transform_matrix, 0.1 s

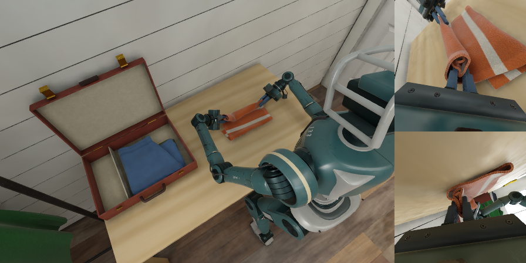R 522 -131 33, 1 85 -53, -96 15 22, 11. L 537 102 35, 0 -83 -56, -64 43 -64, 12. Base. Camera -37 514 1006, 51 -20 -84, -49 -87 -9
right matrix: -0.263 -0.965 0.012 0.522 -0.512 0.150 0.846 -0.131 -0.818 0.216 -0.533 0.033; gripper: 0.011
left matrix: -0.770 -0.637 -0.001 0.537 -0.353 0.429 -0.831 0.102 0.531 -0.640 -0.556 0.035; gripper: 0.012
base: 0.000 0.000 0.000

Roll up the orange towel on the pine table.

right matrix: -0.262 -0.965 0.012 0.522 -0.515 0.150 0.844 -0.132 -0.816 0.215 -0.536 0.033; gripper: 0.008
left matrix: -0.771 -0.637 -0.002 0.537 -0.353 0.430 -0.831 0.103 0.530 -0.640 -0.556 0.035; gripper: 0.015
